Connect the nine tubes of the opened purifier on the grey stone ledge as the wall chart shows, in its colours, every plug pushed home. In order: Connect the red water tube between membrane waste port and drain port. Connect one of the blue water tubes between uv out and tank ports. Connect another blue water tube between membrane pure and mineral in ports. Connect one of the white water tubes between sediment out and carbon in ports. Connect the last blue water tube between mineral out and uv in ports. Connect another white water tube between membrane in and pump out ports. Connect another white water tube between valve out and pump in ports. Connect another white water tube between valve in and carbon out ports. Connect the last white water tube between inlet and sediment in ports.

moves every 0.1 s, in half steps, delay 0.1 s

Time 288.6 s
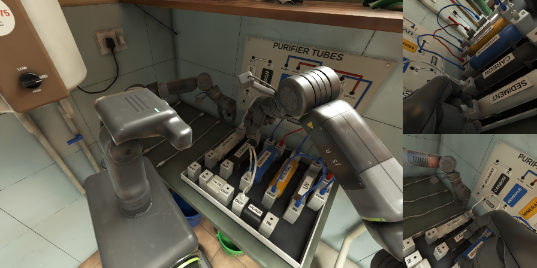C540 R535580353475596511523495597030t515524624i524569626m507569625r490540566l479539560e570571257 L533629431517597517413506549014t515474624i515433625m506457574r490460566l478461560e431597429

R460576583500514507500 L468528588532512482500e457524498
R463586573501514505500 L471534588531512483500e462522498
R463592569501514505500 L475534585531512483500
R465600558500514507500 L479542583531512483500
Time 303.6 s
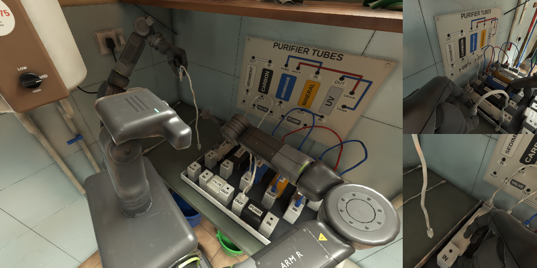C540 R518623382468593515543500590030t515524624i524569626m507569625r490540566l479539560e567577285 L479571432518580443405500470001t514464624i516440626m507455562r490457556l478458551e406590422

hold
hold
Lt503486495i502515495
hold
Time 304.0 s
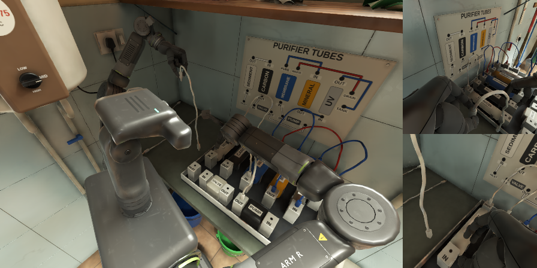C540 R518623382468593515543500590030t515524624i524569626m507569625r490540566l479539560e567577285 L479571432518580443405500470001t514464624i516440626m507455562r490457556l478458551e406590422

hold
hold
hold
hold
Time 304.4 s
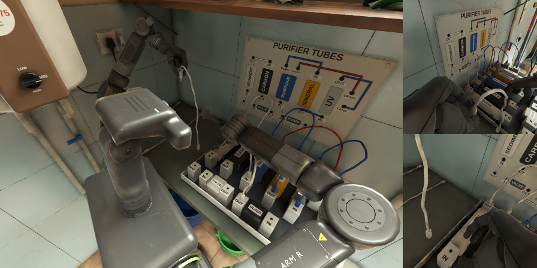C540 R518623382468593515543500590030t515524624i524569626m507569625r490540566l479539560e567577285 L479571432518580443405500470001t515464624i516440626m507455562r490457556l478458551e406590422

hold
hold
hold
hold
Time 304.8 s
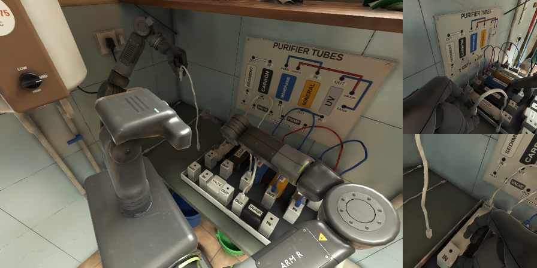C540 R518623382468593515543500590030t515524624i524569626m507569625r490540566l479539560e567577285 L479571432518580443405500470001t515464624i516440626m507455562r490457556l478458551e406590422

hold
R494510506
R488526516500502500500
R477550531498502499500
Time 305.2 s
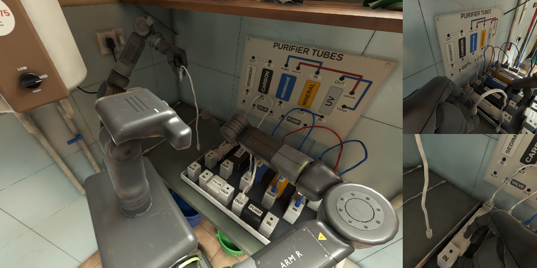C540 R517625384468593515544500590030t515524624i524569626m507569625r490540566l479539560e567578287 L479570432518580443405500470001t515464624i516440626m507455562r490457556l478458551e406590422

R468564542e475514562
R460568548498500496500e470520570
R452564548e462522575
R448552544499502497500e465530570
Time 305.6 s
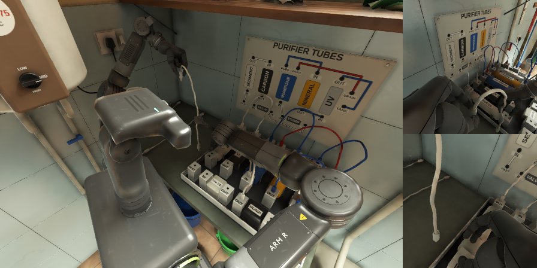C540 R511638393470594514544501590030t515524624i524569626m507569625r490540566l479539560e562582300 L479571432518580443405500470001t516464624i516440626m507455562r490457556l478458551e406590422

R447536538e467542567
R450518529e473546556
R455508520e481550544 L500498496
R468500514e480528533
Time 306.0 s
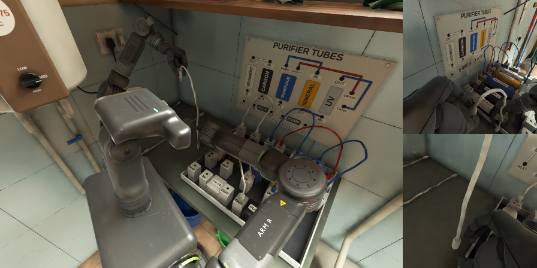C540 R502643399470594514545501589030t515524624i524569626m507569625r490540566l479539560e558588308 L479571432518580443405500470001t516464624i516440626m507455562r490457556l478458551e406590422

R479498508e485514521
R489498503
hold
R499496497
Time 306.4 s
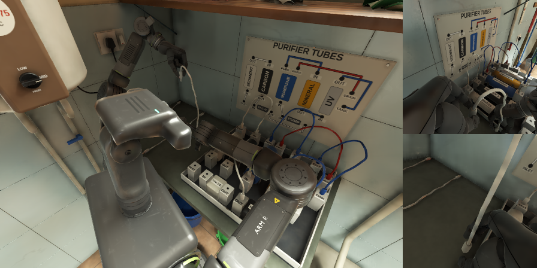C540 R498643401470594514545501589030t515524624i524569626m507569625r490540566l479539560e555592312 L479571432518580443405500470001t516464624i516440626m507455562r490457556l478458551e407590422

hold
hold
hold
hold
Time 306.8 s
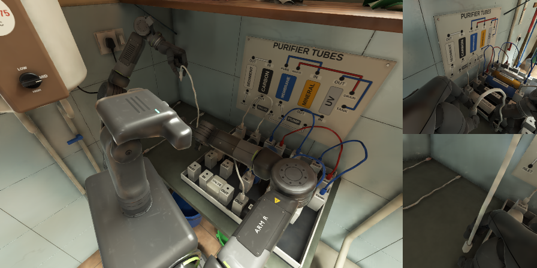C540 R498643401470594514545501589030t515524624i524569626m507569625r490540566l479539560e555592312 L479570432518580443405500470001t516464624i516440626m507455562r490457556l478458551e407590422

hold
hold
hold
hold
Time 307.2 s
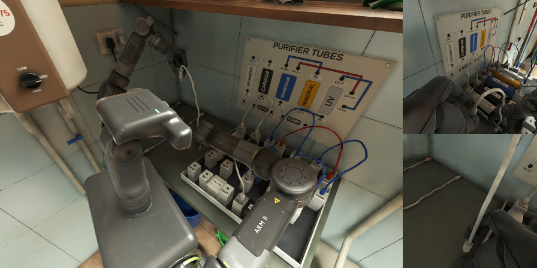C540 R498643401470594514545501589030t515524624i524569626m507569625r490540566l479539560e555592312 L479570432518580443405500470001t516464624i516439626m507455562r490457556l478458551e407590422

hold
hold
hold
hold
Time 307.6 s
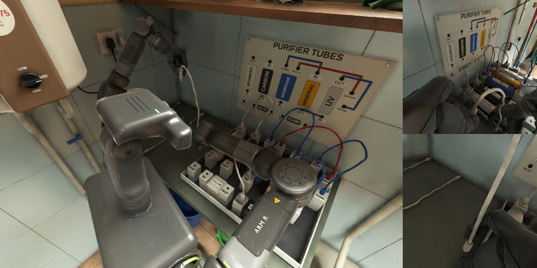C540 R498643401470594514545501589030t515524624i524569626m507569625r490540566l479539560e555592312 L479570432518580443405500470001t516464624i516439626m507455562r490457556l478458551e407590422

hold
hold
R505500503498498499500
R509500508t500503500i500496500m500497500
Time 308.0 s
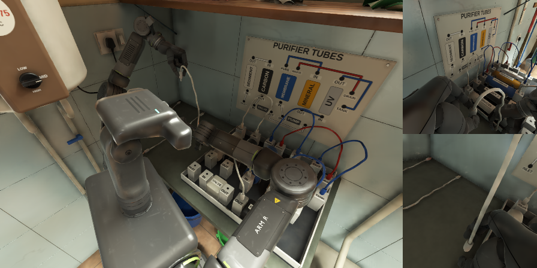C540 R498643401470594514545501589030t515524624i524569626m507569625r490540566l479539560e555592312 L479570432518580443405500470001t516464624i516440626m507455562r490457556l478458551e407590422

Rt500505500i500494500m500495500
R504500500i500494500m500495500
Rt500505500i500494500m500495500
R501498498501500498500t500504500i500494500m500495500
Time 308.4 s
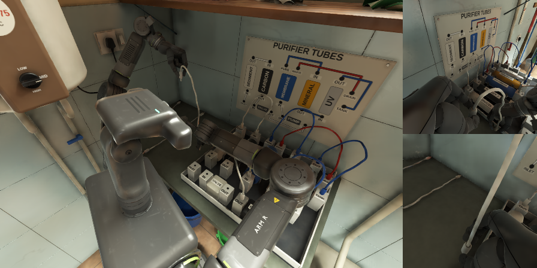C540 R499644402470595513544501590020t515529624i524564626m507564625r490540566l479539560e555592313 L479570432518580443405500470001t516464624i516440626m507455562r490457556l478458551e407590422

Rt500504500i500494500m500495500
Rt500504500i500494500m500495500
Rt500504500i500494500m500495500
Rt499500500i500498499m500495500
